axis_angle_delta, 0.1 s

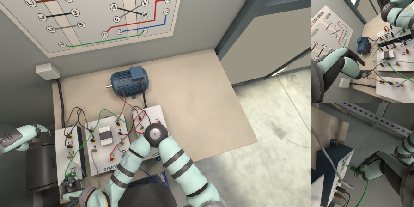R 338 240 106, 87 29 -41, -28 96 8, 2, tips 15 29 104, 17 48 106, 5 38 53. L 461 212 298, 0 0 -100, -62 79 0, 10, tips 13 -23 104, 13 -55 106, 6 -37 62. Base. Camera 330 -73 781, 30 -14 -94, -27 -96 6

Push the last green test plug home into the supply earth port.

right position: -0.1 -0.1 -0.1; rotation: 0.80 -0.60 0.01 0.4; gripper: 0.0; thumb: 0.3 1.3 -0.5; index: -0.1 -1.4 -0.5; middle: 0.0 0.0 0.0
left gripper: 1.0; thumb: 0.0 0.0 0.0; index: 0.0 0.0 0.0; middle: 0.0 0.0 0.0
base: 0.0 0.0 0.0
